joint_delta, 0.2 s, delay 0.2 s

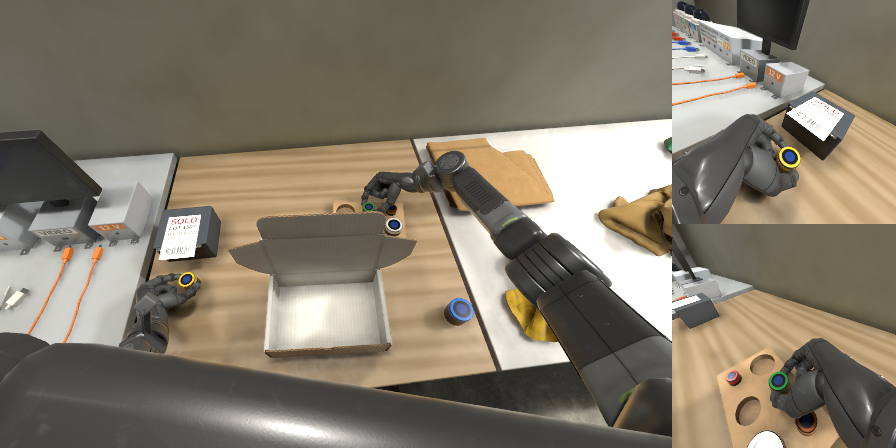R joints 51 13 -55 41 104 -61 -30, 521 -15 836, -47 48 -74, 72 69 0, 16, tips 16 25 124, 15 66 125, 7 45 63, -10 43 55, -22 41 51. L joints -52 25 7 125 -39 -36 140, 252 383 834, 73 -22 -64, -29 -96 0, 22, tips 15 -20 124, 15 -71 125, 7 -44 75, -10 -40 67, -21 -39 60. Torso joints 369. Base. Head 8 57. Camera 61 11 1448, 54 8 -84, 14 -99 0

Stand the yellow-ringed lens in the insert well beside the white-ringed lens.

R500501500501499501501485t500508498i501493498m500500500r500499500l501499501 L497503502505504497498483t500489498i501511498m500500495r500500495l501499496 B500500500 E501499
